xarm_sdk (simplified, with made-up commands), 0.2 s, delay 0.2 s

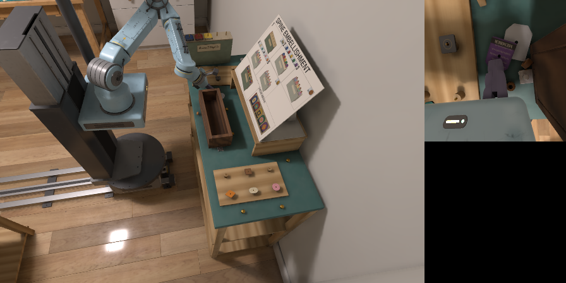R 522 46 818, 65 6 -76, 9 -100 0, 0. Base. Camera 413 -837 1670, 8 55 -83, 99 -9 4
arm.set_servo_cartesian([521.6, 46.3, 817.7, -179.8, -40.4, 5.0])
arm.set_gripper_position(0)
base.move(0.0, 0.0, 0.0)

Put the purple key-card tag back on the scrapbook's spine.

arm.set_servo_cartesian([518.7, 41.4, 836.4, -179.8, -38.5, -1.4])
arm.set_gripper_position(448)
base.move(-0.2, 0.0, 0.0)
